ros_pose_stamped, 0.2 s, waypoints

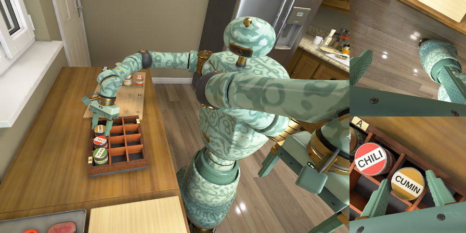R 640 -108 78, 30 23 -93, 61 -79 0, 58. L 348 452 338, 0 0 -100, 0 -100 0, 110. Base. Camera 651 509 649, -39 -68 -63, -91 40 13
right_pose: {position: {x: 0.6399, y: -0.1080, z: 0.0779}, orientation: {x: -0.929, y: -0.318, z: -0.180, w: 0.061}}
right_gripper: {position: 0.0579}
left_pose: {position: {x: 0.3483, y: 0.4518, z: 0.3383}, orientation: {x: -1.000, y: 0.001, z: 0.001, w: 0.001}}
left_gripper: {position: 0.1100}
base: {forward: 0.0000, left: 0.0000, turn_left: 0.000}

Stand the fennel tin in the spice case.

right_pose: {position: {x: 0.6399, y: -0.1094, z: 0.0947}, orientation: {x: -0.929, y: -0.318, z: -0.180, w: 0.060}}
base: {forward: 0.0001, left: 0.0001, turn_left: 0.000}
